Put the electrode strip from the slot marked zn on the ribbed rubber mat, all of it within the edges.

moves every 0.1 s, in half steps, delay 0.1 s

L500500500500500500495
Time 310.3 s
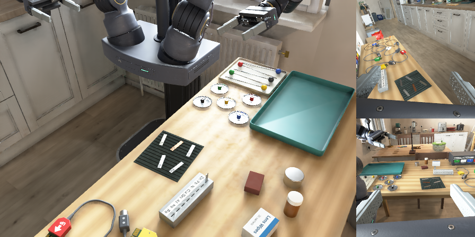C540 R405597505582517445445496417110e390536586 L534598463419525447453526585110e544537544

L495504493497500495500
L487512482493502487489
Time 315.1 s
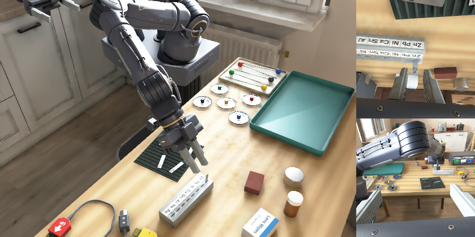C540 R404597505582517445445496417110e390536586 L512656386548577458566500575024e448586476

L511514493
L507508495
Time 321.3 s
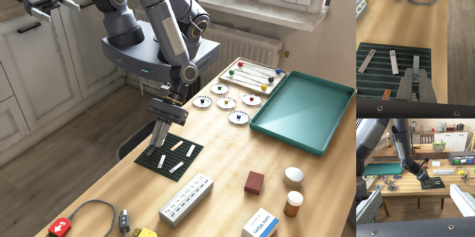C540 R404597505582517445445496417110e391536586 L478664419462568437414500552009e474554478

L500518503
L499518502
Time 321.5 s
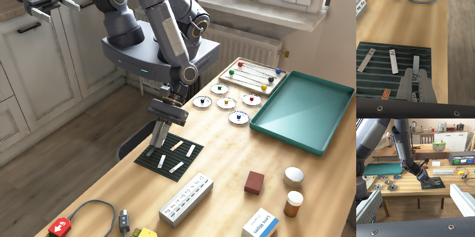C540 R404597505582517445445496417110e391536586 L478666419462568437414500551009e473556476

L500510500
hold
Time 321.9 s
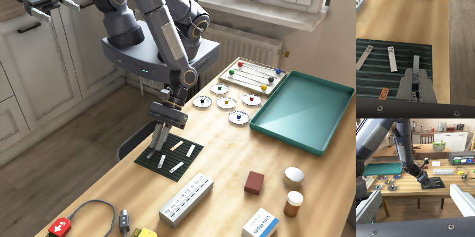C540 R404597505582517445445496417110e391536586 L478668419462568437414500552009e472558475

L500500503500500500511
hold
hold
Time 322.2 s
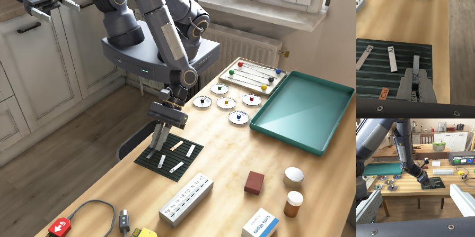C540 R404597505582517445445496417110e391536586 L478668419462568437414500551009e472558475

L502498501
hold
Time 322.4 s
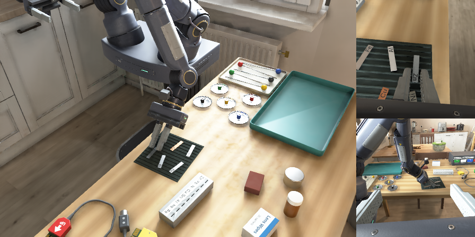C540 R404597505582517445445496417110e391536586 L478668419462568437414500552020e472558475

hold
L502492501
L502480504
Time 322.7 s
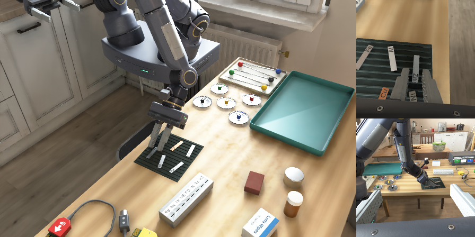C540 R404597505582517445445496417110e391536586 L478668419462568437414500552020e472557476

L507460511501500493520e504462539
L515440520502500481500e511434573
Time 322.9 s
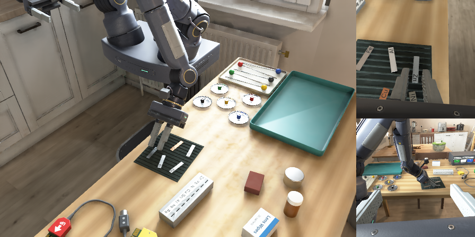C540 R404597505582517445445496417110e391536586 L479665419462568437414500551020e473554479

L520428529504500473540
L523424532505502471540
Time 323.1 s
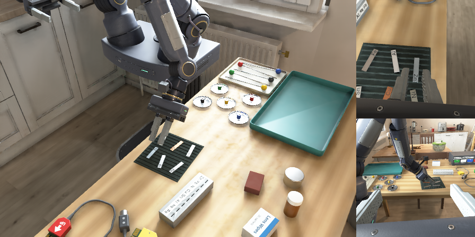C540 R404597505582517445445496417110e390536586 L480658421468571438415506552033e476545488

L522434530506502474540
L518450522505502481540
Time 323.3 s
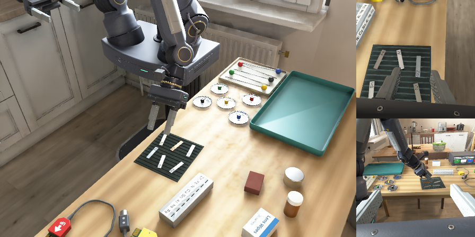C540 R404597505582517445445496417110e390536586 L482651425475576440416514553062e483537498

L511470512504502488540
L506486505502500494527
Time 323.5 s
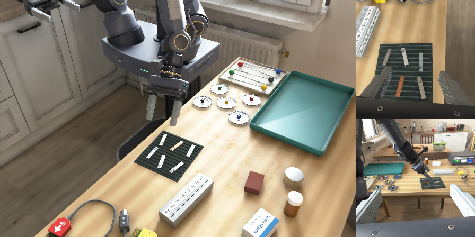C540 R404597505582517445445496417110e390536586 L484646427479578441417518554090e490534503

L502496501
hold
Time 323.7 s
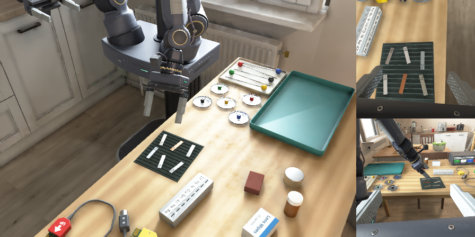C540 R404597505582517445445496417110e390536586 L484646427480579442418519554110e491533503

hold
hold
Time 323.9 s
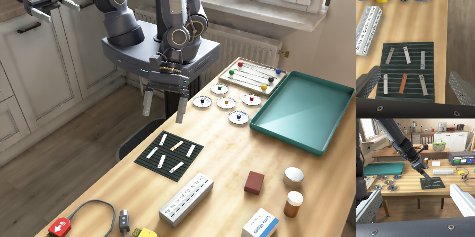C540 R404597505582517445445496417110e390536586 L484646427480579442418519553110e491533503

hold
hold
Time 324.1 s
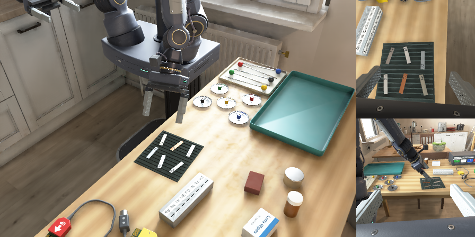C540 R404597505582517445445496417110e390536586 L484646427480579442418519553110e491533503

hold
hold
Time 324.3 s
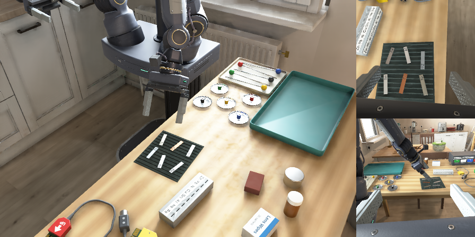C540 R404597505582517445445496417110e390536586 L484646427480579442418519553110e491534503

hold
hold
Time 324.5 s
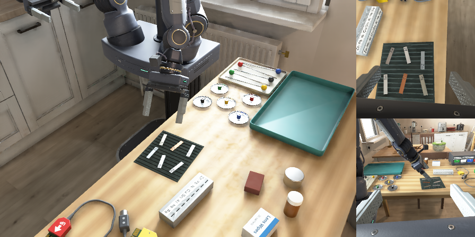C540 R404597505582517445445496417110e390536586 L484646427480579442418519553110e491534503

done
